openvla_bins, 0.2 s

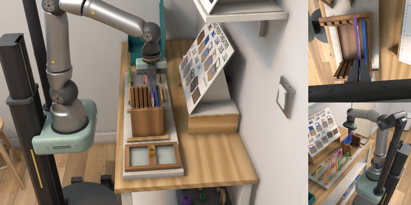R -7 -53 1343, 3 84 54, 100 -5 3, 3. Camera 871, -3 -85 -53

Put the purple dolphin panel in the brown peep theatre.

129 148 140 128 128 128 0
